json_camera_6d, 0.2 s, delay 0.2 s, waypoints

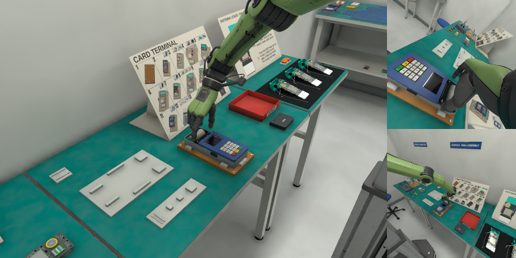R 29 7 974, -1 81 59, -62 45 -64, 50, tips 15 2 124, 14 91 125, 6 44 74, -10 40 66. Base. Camera 1443, 0 -82 -57
{"arm": {"position": [0.029, 0.007, 0.974], "rotation": [0.785, 0.371, -0.495, -0.619, 0.454, -0.641], "gripper": 0.050, "thumb": [0.015, 0.002, 0.124], "index": [0.014, 0.091, 0.125], "middle": [0.006, 0.044, 0.074], "ring": [-0.010, 0.040, 0.066]}, "base": [0.000, 0.000, 0.000]}

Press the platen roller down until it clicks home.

{"arm": {"position": [0.030, 0.003, 0.970], "rotation": [0.779, 0.370, -0.506, -0.626, 0.450, -0.637], "gripper": 0.050, "thumb": [0.015, 0.002, 0.124], "index": [0.015, 0.091, 0.125], "middle": [0.006, 0.044, 0.074], "ring": [-0.010, 0.040, 0.065]}, "base": [0.000, 0.000, 0.000]}
